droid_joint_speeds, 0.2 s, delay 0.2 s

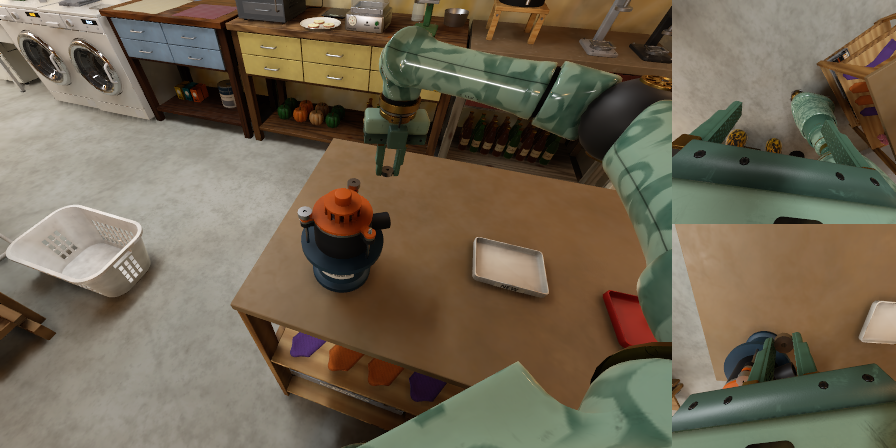R joints 90 50 -85 84 122 -110 -86, 531 -320 199, 1 1 -100, -41 -91 -1, 25. L joints 131 71 -106 104 154 -132 82, 404 402 358, 0 0 -100, 0 -100 0, 110. Torso joints 388. Base. Head -23 48. Camera 122 -31 573, 61 -26 -74, -39 -92 0

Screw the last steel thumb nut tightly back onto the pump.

[0.10, 0.10, 0.12, 0.87, 0.33, -0.23, -1.02, 1.00, 0.00, 0.00, 0.00, 0.00, 0.00, 0.00, 0.00, 0.00, 0.001, 0.000, 0.000, 0.00, 0.00, 0.00]
